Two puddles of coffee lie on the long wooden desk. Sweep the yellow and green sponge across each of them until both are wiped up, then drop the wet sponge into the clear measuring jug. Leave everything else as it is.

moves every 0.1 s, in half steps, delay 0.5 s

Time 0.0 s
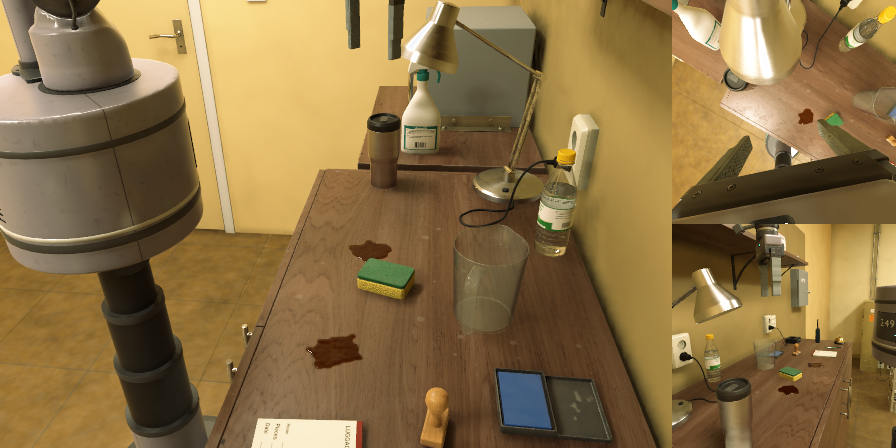C530 R518562526500600500560500420110e454454501

hold
R501510488500504500500
R502528472500512500497
R500548453500522500500
R501564436500530500500
R501574428500534500500
R502576425500536500496
R501576423499536498500
R501576423499536498500
R502576425499536498500
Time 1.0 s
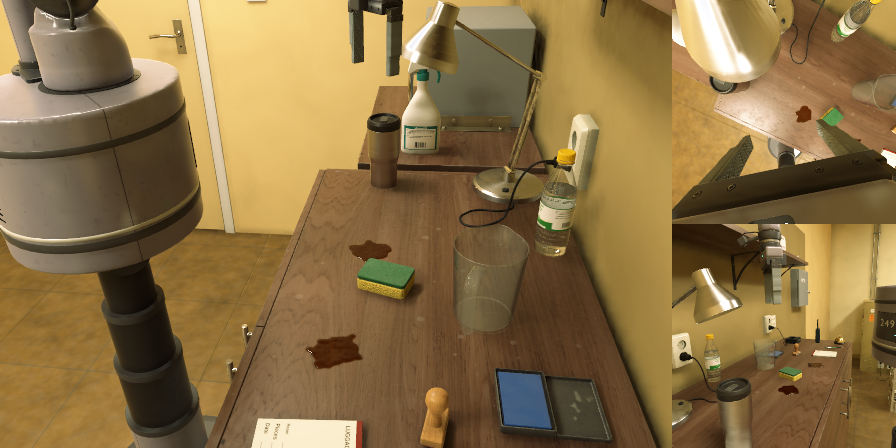C530 R518570519500600500550500413107e456455499

R504576424499536498497
R504576424497534499500
R502576425497534499500
R501578428499536498500
R501582432499536498496
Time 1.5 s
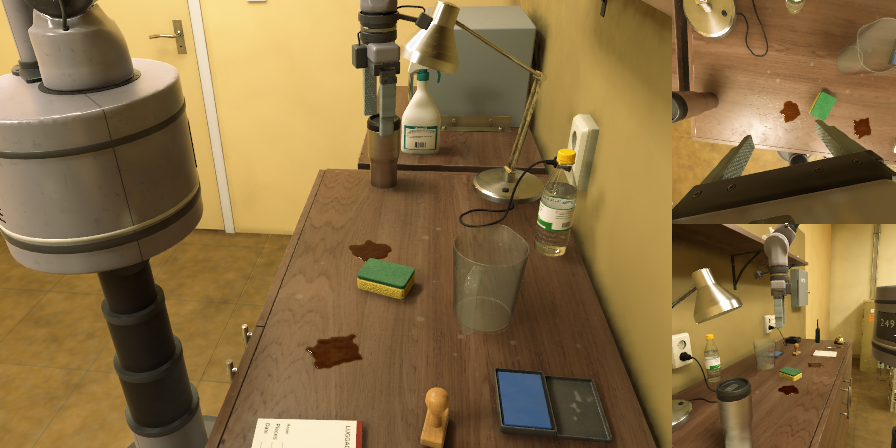C530 R519591498499600501518501402103e465463490

R503586436499536498500
R503588440499536498500
R501576450499530498500
R501560463499522498500
R502536479499514498500
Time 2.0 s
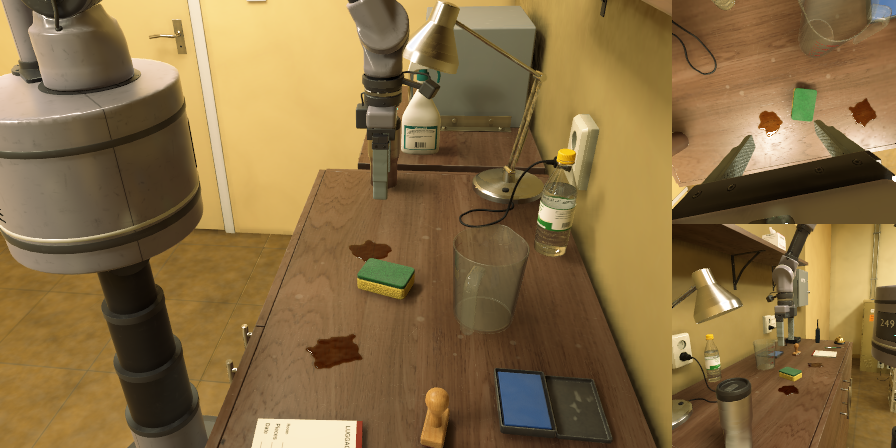C530 R519613478499600501484500401096e475476479

R503514492
R500502500
hold
R500500500500500500497
R502510499
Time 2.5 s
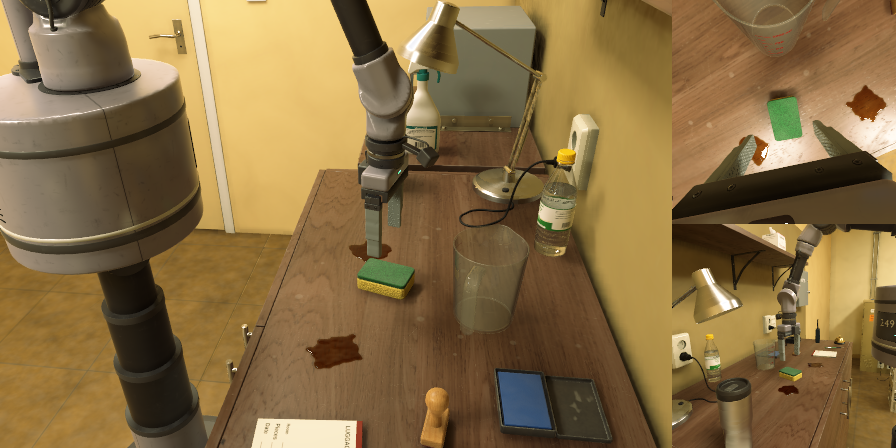C530 R519632465499600501458500409096e482493469

R502526499
R504542498499502498497
R505556497499502498493
R504560498
R502554499
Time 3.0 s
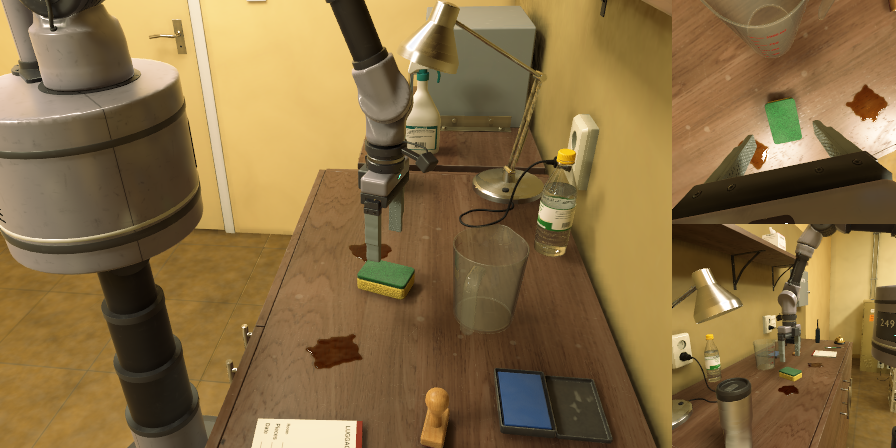C530 R520634465500600501457500410093e482496469

R500546500
R500538500
R500524500
R500510500500500500497
R500502500500500500497
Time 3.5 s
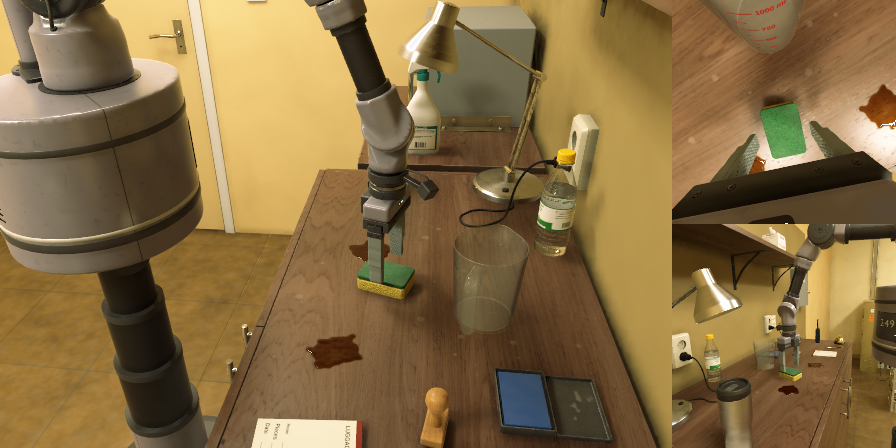C530 R520647464500600500456500410086e484506468

hold
R500500500500500500464
R500500500
hold
hold
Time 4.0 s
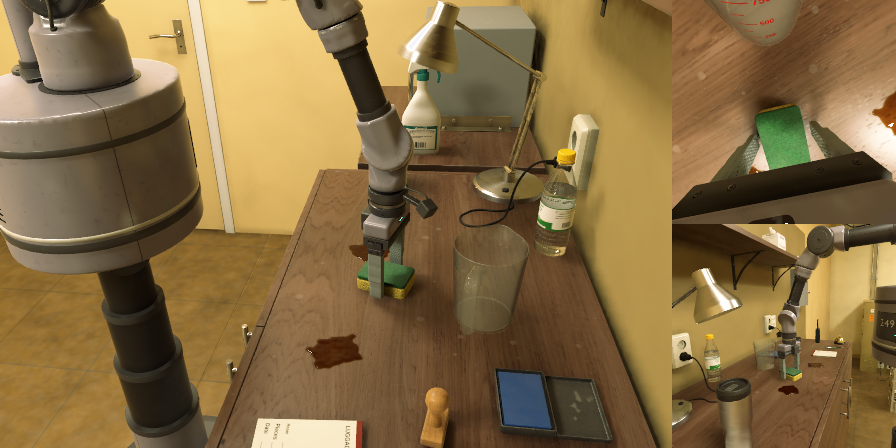C530 R520654464500600500456500410086e485514468

R500492500
R501476502
R499466507500494500500
R500462513500486500500
R498468514500484500500
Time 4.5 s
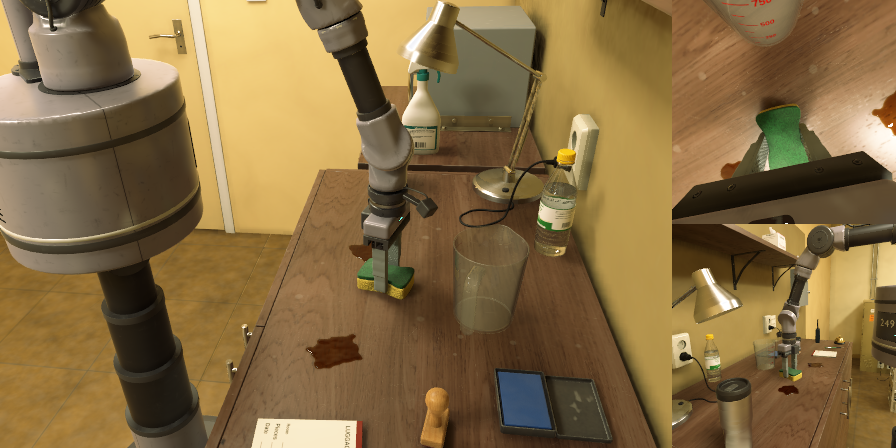C530 R520653464500600500456500410050e485514468

R499476512500486500500
R499486507500492500500
hold
hold
R501500502501498502500
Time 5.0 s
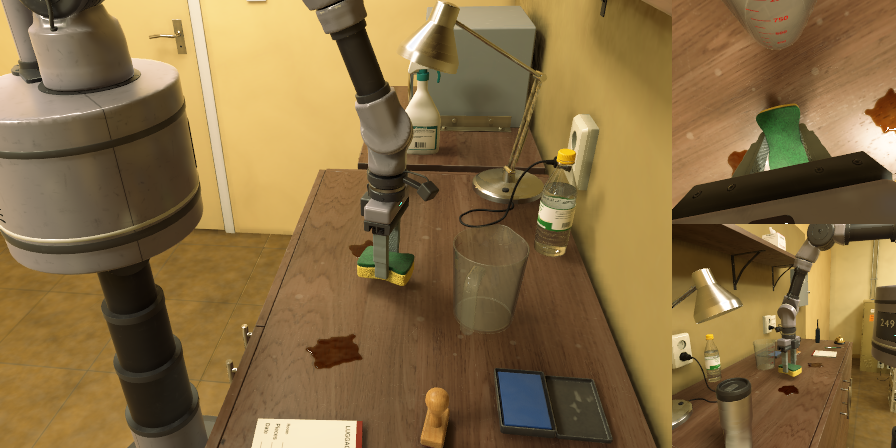C530 R520646466500600500462500407049e484508469

R502502508501492502500
R500506513500482500500
R499510521500474500500
R498514528500468500500
R498514530500464500500
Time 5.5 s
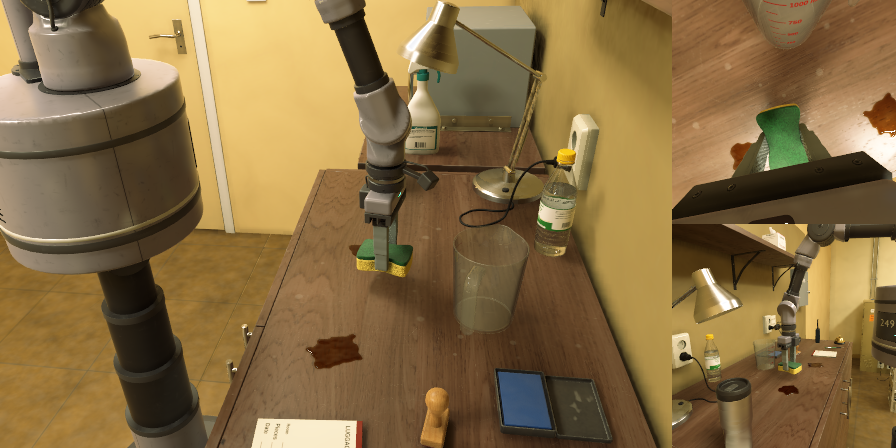C530 R520644467500600500467500406049e484504471

R499516530500464500500
R498522530500470500500
R494530532500480500500
R490530541500490500500
R486526552
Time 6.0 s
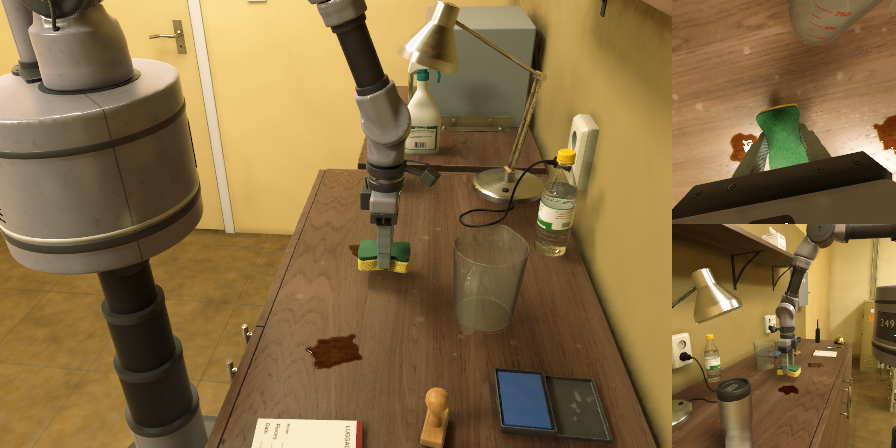C530 R520646473500600500489500401049e485506474

R484516560
R480506566
R479502569
R478502572
R477500570502500499500
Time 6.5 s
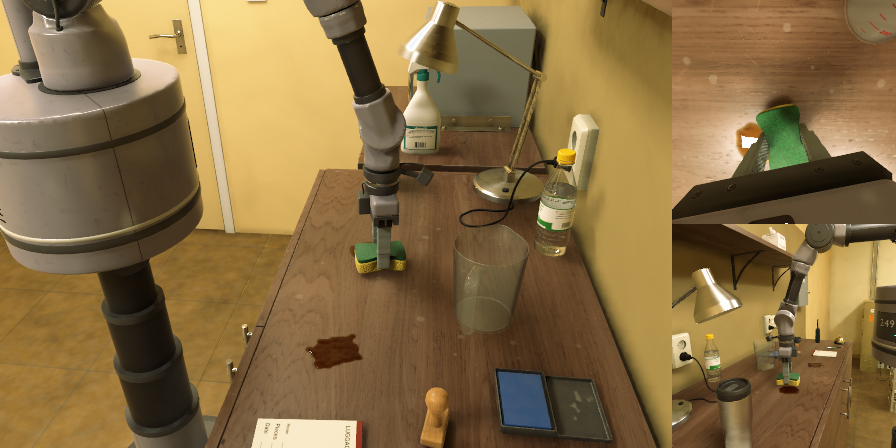C530 R518653483499600500509500400049e485512480

R477494561
R472476521
R470462473
R470470428
R471490405
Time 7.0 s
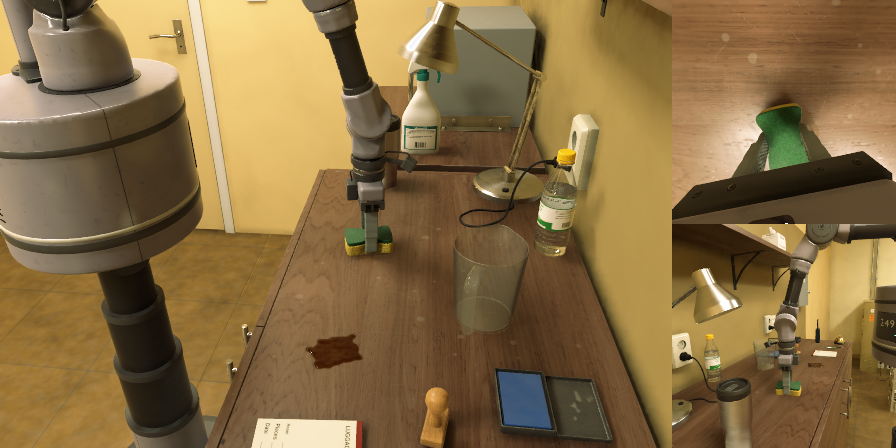C530 R513654501500600499509499400049e484512494

R474500396
R475500394
R472500393
R472500393
R475500394
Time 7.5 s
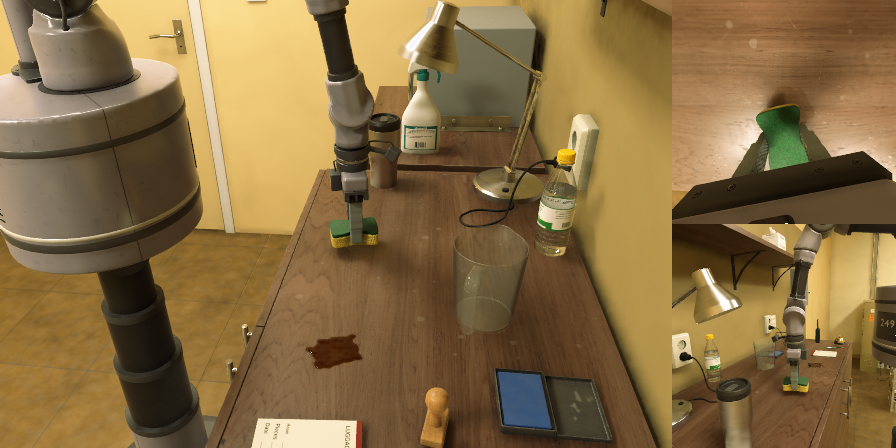C530 R505648496501600500509500400049e483504494

R475500394
R475500394
R476502396
R479512407
R487522421
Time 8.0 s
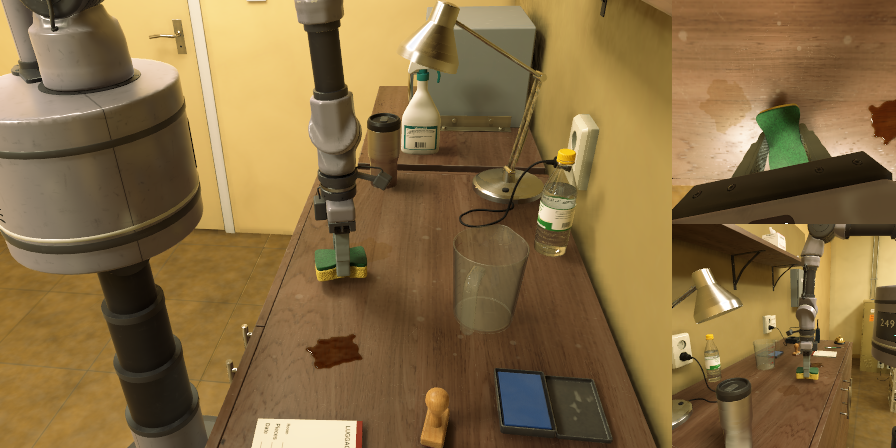C530 R499648468500600501509501400049e484502471

R496528430
R506526432
R510516432
R516506431
R520502429
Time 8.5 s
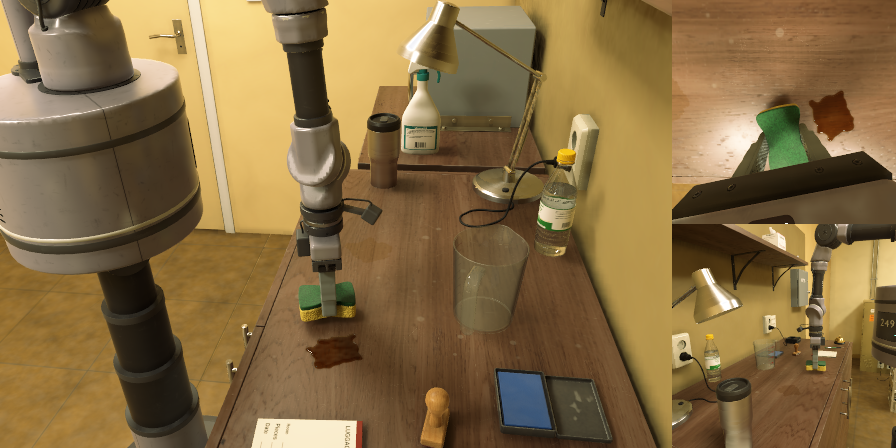C530 R493650441500600501509501400049e479503448

R522502428
R523500430
R524494434
R532470448
R537444467
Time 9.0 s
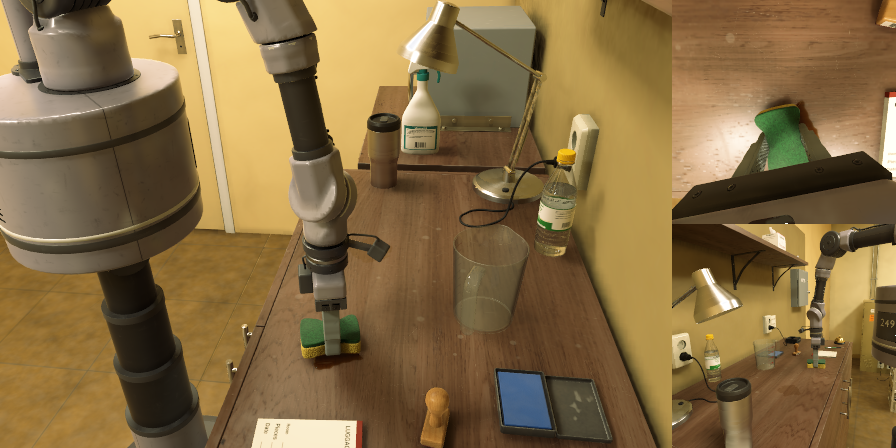C530 R495654423500600501509501400050e474510436

R536440479
R528452485
R515474490
R504492495
hold
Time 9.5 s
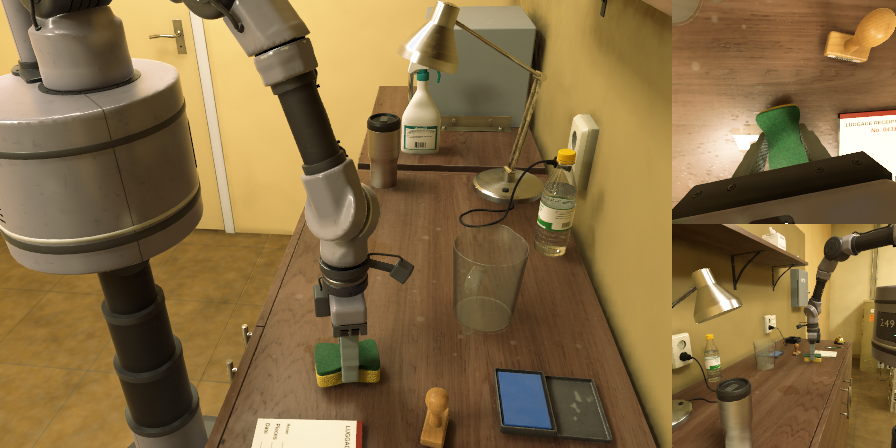C530 R504647406500600501509501400049e470511429

hold
R505486511497504495500
R513470520494510488500
R521452532493516481500
R525442539493518477500
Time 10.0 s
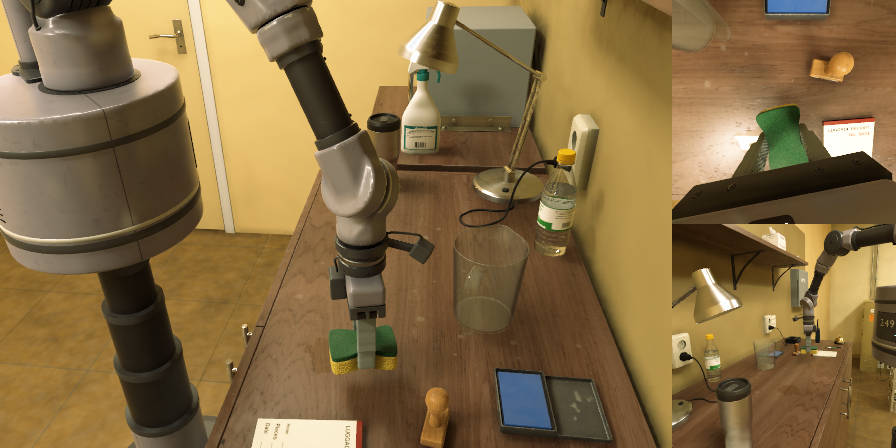C530 R507641404500600500509500400049e470507430

R525436541491520473500
R526438538491520473500
R525448532491518478500
R525460527494516480500
R528462528495514482500
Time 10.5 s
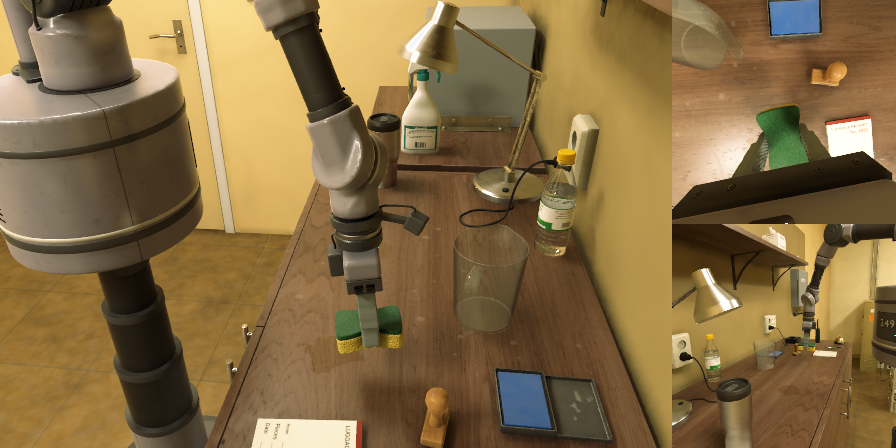C530 R511633409511599495500495400049e470498433

R534460532494516479500
R541458535492520475500
R545460535491520473500
R550462533491520473500
R554468531491520473500
